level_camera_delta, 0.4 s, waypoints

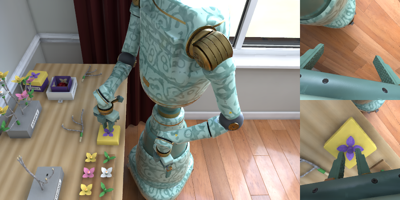R -161 904 733, 0 100 0, 86 0 -51, 24. L 103 1061 632, 1 100 1, 46 0 -89, 110. Base. Camera 1752, 3 70 72, 100 -4 0

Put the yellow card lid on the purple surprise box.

R500520500499500500500 L500500500 B500500500
